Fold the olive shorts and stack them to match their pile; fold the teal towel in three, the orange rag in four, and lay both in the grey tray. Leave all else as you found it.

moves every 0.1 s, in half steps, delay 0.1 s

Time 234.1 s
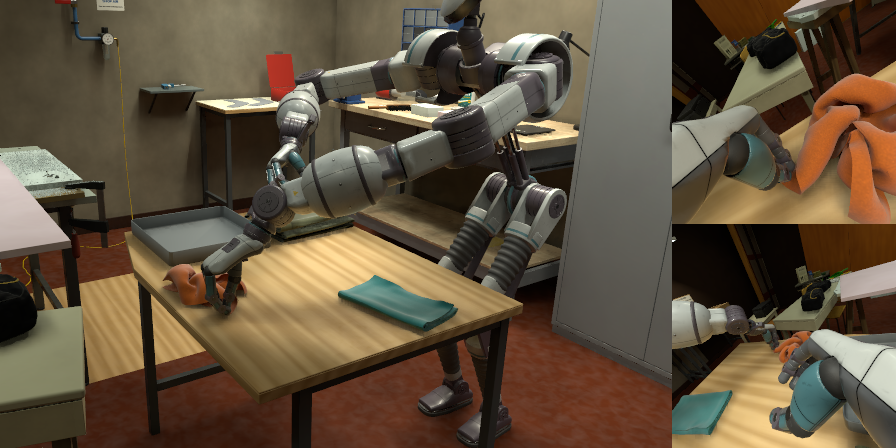C519 R478621687548564440422500437040t521528653i530588654m506588654e483567849 L442661588500600500583500556000t521445653i531435655m506441654e572565603

L500478496
L500474498e504480496
L502476498e504480496
L502480498
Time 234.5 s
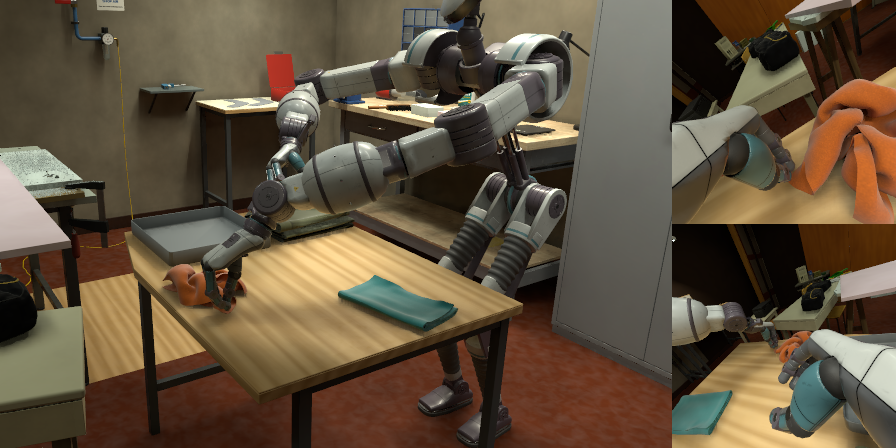C519 R478621687548564440422500437040t521528653i530588654m506588654e483567849 L443657587500600500583500556000t521445653i531435655m506441654e573563601

L502488498t500503500i498500499m500495500
hold
Lm500496501
Lt502488496i499510497m500502499
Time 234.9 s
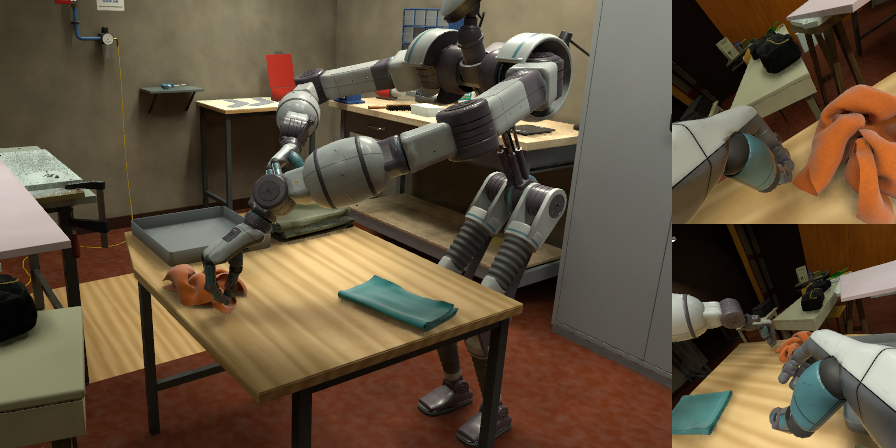C519 R478621687548564440422500437040t521528653i530588654m506588654e483567849 L443654587500600500583500556000t521448653i530434655m506438654e574561601

Lt502488496i500509497
Lt501496499i500504499m500501500
Lt501501500i500501500m500499501
Lm500499500
Li500501499
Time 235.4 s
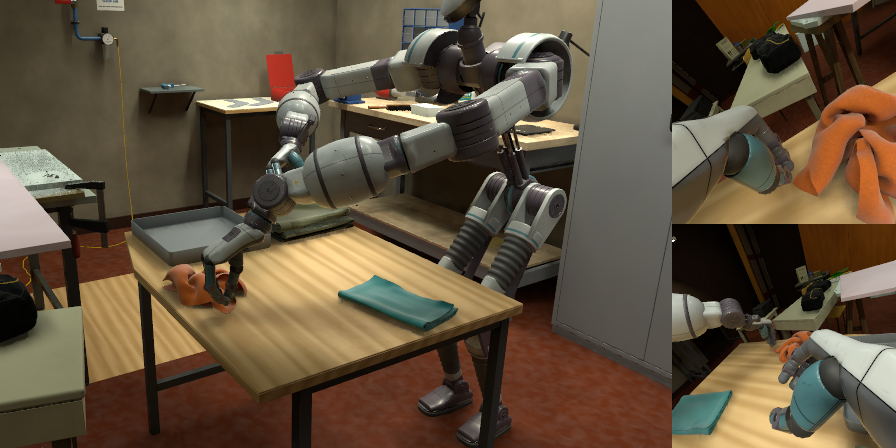C519 R478621687548564440422500437040t521528653i530588654m506588654e483567849 L443654587500600500583500556000t520449653i530434655m505437654e574561601

hold
Lt501497499i500502499
Lt501497499m500501500
Lt501497499i500503499
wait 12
Li500502500
hold
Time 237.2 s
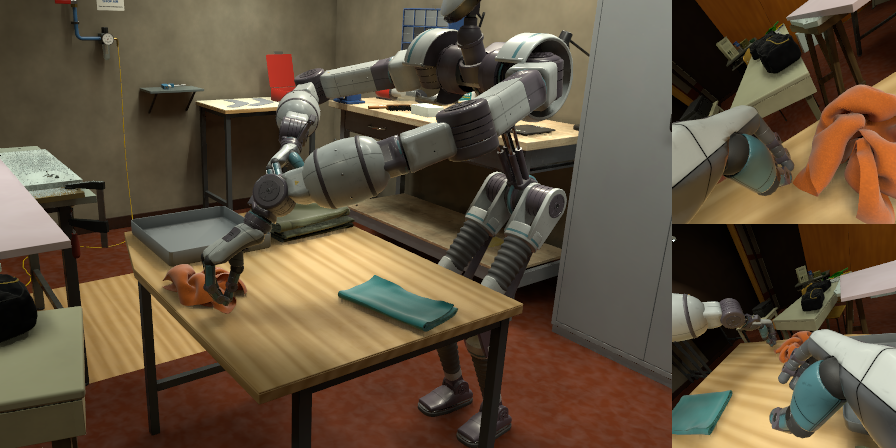C519 R478621687548564440422500437040t521528653i530588654m506588654e483567849 L443655587500600500583500556000t520449653i530435655m505437654e574561601

Lt501498499i500502499
hold
hold
Lt501497499
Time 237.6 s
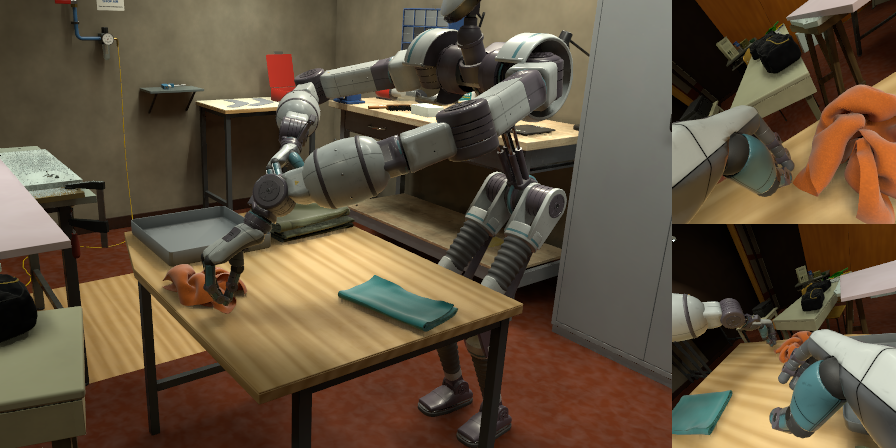C519 R478621687548564440422500437040t521528653i530588654m506588654e483567849 L443655587500600500583500556000t520449653i531435655m505437654e574561601

Lt500503500i500497500m500495500
Lt500516501i501485502m500484501
Lt501522501i501476501m500478501
Lt501524500i499482500m500477500
Li499486499
